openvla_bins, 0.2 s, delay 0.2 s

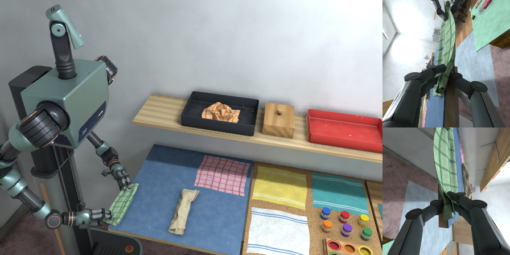R -362 402 1510, 89 10 45, 38 -71 -59, 0, tips 0 -5 144, 12 8 146, -12 12 146. L -318 300 1663, 49 65 -58, -30 75 59, 0, tips 0 4 143, 12 -8 145, -12 -11 145. Base. Camera 1975, 2 -82 -56

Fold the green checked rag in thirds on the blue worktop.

130 128 128 131 122 138 0 128 121 132 128 135 130 128 133 130 129 128 128 131 123 136 1 128 135 131 128 122 130 128 124 130 128 128 128
